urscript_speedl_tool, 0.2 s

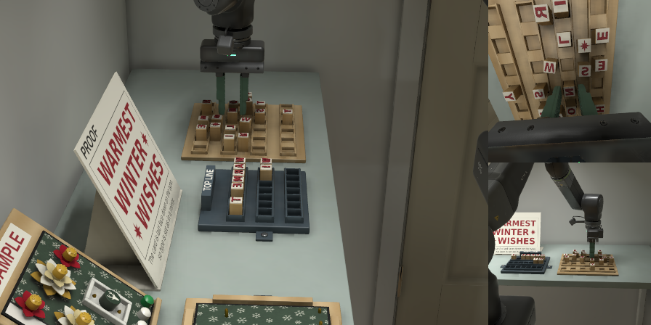R -16 555 1372, 0 100 0, -100 0 4, 27. Base. Camera 597, 0 44 90, 100 -1 0

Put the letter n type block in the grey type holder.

speedl(in_tool([0.002, -0.003, 0.021, 0.01, 0.01, 0.00]), a=5)
rq_move(232)
set_base([0.000, 0.000, 0.00])
